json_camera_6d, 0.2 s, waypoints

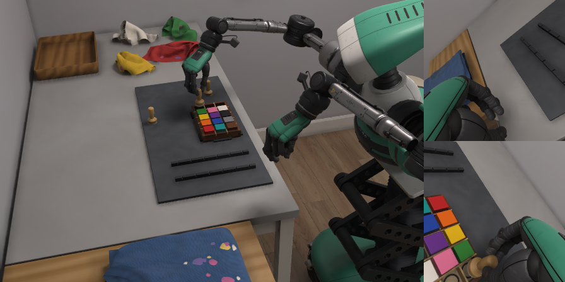R -44 -173 1701, 3 83 56, -74 40 -55, 12, tips 16 34 125, 24 61 125, 5 60 125, -10 42 56, -22 42 51. L 180 36 1315, 6 82 57, 97 -18 16, 15, tips 15 -32 125, 24 -62 126, 6 -62 125, -10 -40 66, -21 -39 59. Base. Camera 1721, -4 -82 -56
{"right": {"position": [-0.044, -0.173, 1.701], "rotation": [0.677, 0.397, -0.619, -0.735, 0.398, -0.549], "gripper": 0.012, "thumb": [0.016, 0.034, 0.125], "index": [0.024, 0.061, 0.125], "middle": [0.005, 0.060, 0.125], "ring": [-0.010, 0.042, 0.056], "little": [-0.022, 0.042, 0.051]}, "left": {"position": [0.180, 0.036, 1.315], "rotation": [-0.231, -0.540, 0.809, 0.971, -0.178, 0.159], "gripper": 0.015, "thumb": [0.015, -0.032, 0.125], "index": [0.024, -0.062, 0.126], "middle": [0.006, -0.062, 0.125], "ring": [-0.010, -0.040, 0.066], "little": [-0.021, -0.039, 0.059]}, "base": [0.000, 0.000, 0.000]}

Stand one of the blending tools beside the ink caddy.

{"right": {"position": [-0.043, -0.156, 1.711], "rotation": [0.677, 0.396, -0.621, -0.735, 0.399, -0.548], "gripper": 0.000, "thumb": [0.016, 0.047, 0.120], "index": [0.022, 0.055, 0.123], "middle": [0.005, 0.052, 0.122], "ring": [-0.010, 0.043, 0.056], "little": [-0.021, 0.042, 0.051]}, "left": {"position": [0.180, 0.036, 1.315], "rotation": [-0.230, -0.536, 0.813, 0.972, -0.166, 0.166], "gripper": 0.016, "thumb": [0.015, -0.032, 0.124], "index": [0.024, -0.062, 0.126], "middle": [0.006, -0.062, 0.125], "ring": [-0.010, -0.040, 0.065], "little": [-0.021, -0.039, 0.059]}, "base": [0.000, 0.000, 0.000]}
